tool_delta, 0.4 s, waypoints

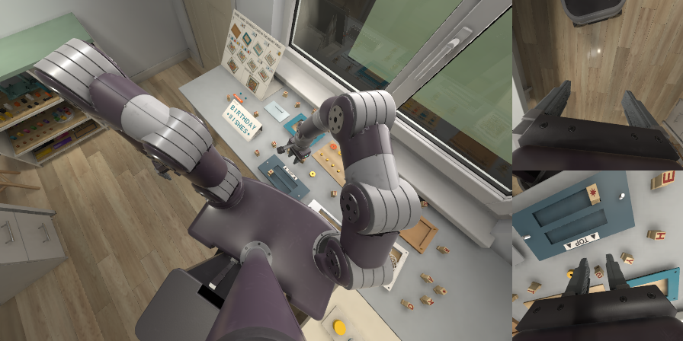R 178 725 344, -1 100 0, -50 0 86, 32. L -333 691 271, 1 100 0, -80 0 -60, 94. Base. Camera 818, 0 93 36, 100 0 0

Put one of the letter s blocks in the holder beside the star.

R445497523500499598500 L500500500500500500500
